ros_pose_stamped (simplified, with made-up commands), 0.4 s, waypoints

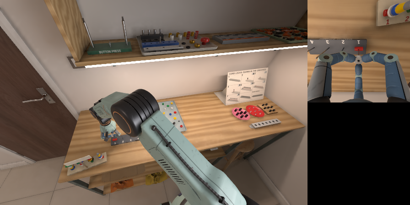R 465 407 86, 0 0 -100, 45 89 0, 18, tips 0 -17 132, 14 8 132, -15 8 132. Base. Camera 48 197 774, 70 -11 -71, -16 -99 0
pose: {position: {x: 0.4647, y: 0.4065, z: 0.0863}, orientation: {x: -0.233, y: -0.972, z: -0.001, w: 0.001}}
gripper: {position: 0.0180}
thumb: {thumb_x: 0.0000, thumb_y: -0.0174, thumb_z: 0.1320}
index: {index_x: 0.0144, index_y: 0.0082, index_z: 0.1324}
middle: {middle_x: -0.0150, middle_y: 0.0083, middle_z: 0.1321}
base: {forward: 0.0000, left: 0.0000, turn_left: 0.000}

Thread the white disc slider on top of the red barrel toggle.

pose: {position: {x: 0.4648, y: 0.4064, z: 0.0781}, orientation: {x: -0.233, y: -0.972, z: -0.002, w: 0.000}}
gripper: {position: 0.0030}
thumb: {thumb_x: 0.0000, thumb_y: -0.0134, thumb_z: 0.1298}
index: {index_x: 0.0094, index_y: 0.0042, index_z: 0.1284}
middle: {middle_x: -0.0098, middle_y: 0.0055, middle_z: 0.1289}
base: {forward: 0.0000, left: -0.0001, turn_left: 0.000}
